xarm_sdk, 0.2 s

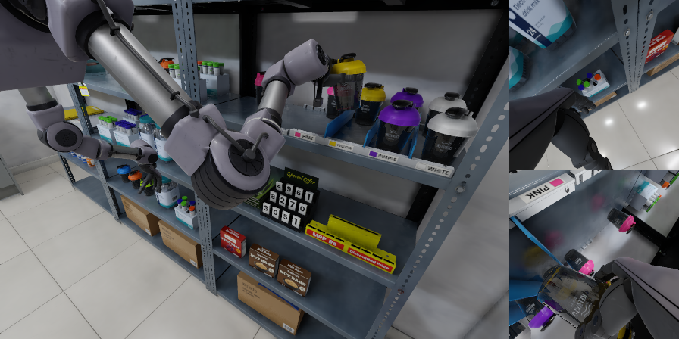R 587 -478 1428, 81 -58 -8, 56 80 -22, 77, tips 15 1 125, 25 91 126, 5 96 125, -15 97 122, -37 90 108. L 330 263 858, -50 0 -87, -85 -18 49, 96, tips 15 12 123, 26 -105 124, 5 -106 125, -16 -106 122, -40 -102 103. Base. Camera -136 -672 1529, 71 49 -50, 58 -81 3
right.set_servo_cartesian([586.6, -478.3, 1427.8, -110.6, 76.5, -146.0])
right.set_gripper_position(684)
right.move_thumb(14.5, 1.2, 124.6)
right.move_index(24.5, 91.0, 125.8)
right.move_middle(5.0, 95.9, 125.4)
right.move_ring(-15.3, 97.4, 121.7)
right.move_little(-37.1, 90.0, 108.4)
left.set_servo_cartesian([329.7, 262.7, 857.7, 150.6, 5.2, -81.1])
left.set_gripper_position(850)
left.move_thumb(15.0, 12.0, 123.1)
left.move_index(25.9, -105.4, 124.4)
left.move_middle(5.0, -106.2, 125.3)
left.move_ring(-16.1, -106.4, 121.7)
left.move_little(-39.7, -102.0, 103.2)
base.move(0.0, 0.0, 0.0)

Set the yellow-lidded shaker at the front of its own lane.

right.set_servo_cartesian([576.4, -505.5, 1408.4, -128.5, 80.0, -168.5])
right.set_gripper_position(553)
right.move_thumb(15.5, 29.0, 123.7)
right.move_index(23.5, 77.2, 126.0)
right.move_middle(5.0, 86.9, 125.4)
right.move_ring(-15.3, 91.6, 122.6)
right.move_little(-37.3, 88.9, 109.3)
left.set_servo_cartesian([329.9, 262.6, 857.7, 150.6, 5.2, -81.1])
base.move(-0.2, 0.0, 0.0)
